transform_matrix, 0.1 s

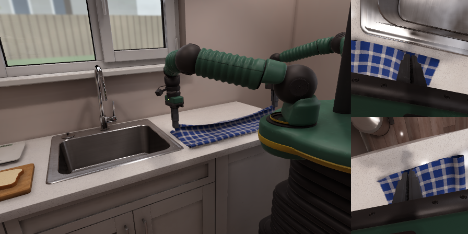R 557 -313 977, -6 0 -100, -100 1 6, 3. L 570 335 975, -5 0 -100, 100 -2 -5, 3. Base. Camera -354 761 1339, 87 -40 -30, -43 -90 -5
right matrix: -0.010 -0.998 -0.063 0.557 -1.000 0.010 -0.004 -0.313 0.004 0.063 -0.998 0.977; gripper: 0.003
left matrix: 0.020 0.999 -0.049 0.570 1.000 -0.020 0.001 0.335 0.000 -0.049 -0.999 0.975; gripper: 0.003
base: 0.000 0.000 0.000

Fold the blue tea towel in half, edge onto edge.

right matrix: -0.010 -0.997 -0.077 0.566 -1.000 0.010 -0.005 -0.314 0.006 0.077 -0.997 0.969; gripper: 0.004
left matrix: 0.020 0.997 -0.072 0.580 1.000 -0.020 -0.001 0.334 -0.002 -0.071 -0.997 0.966; gripper: 0.004
